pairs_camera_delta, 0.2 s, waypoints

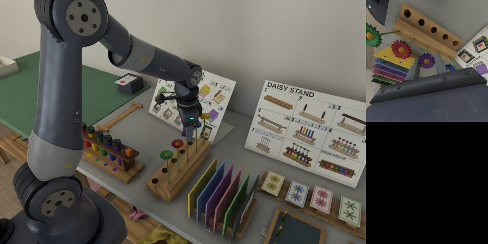R 15 40 815, 2 79 61, -21 -60 78, 37. Base. Camera 727, -2 -80 -60

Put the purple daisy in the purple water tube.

position x=-1 y=-32 z=-24 rotation rx=-0.4 ry=+0.2 rz=+0.0 grip=-1 | base forward=+0 left=-1 turn_left=+0.0
